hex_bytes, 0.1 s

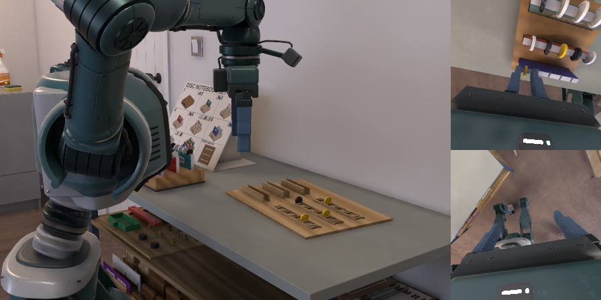R 25 207 967, 0 100 0, 6 0 -100, 110. L -265 431 1856, -1 100 0, 57 0 -82, 20. Base. Camera 546, 0 23 97, 100 0 0

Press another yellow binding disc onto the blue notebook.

80080080080080080000082786D76780280280ED05800800800
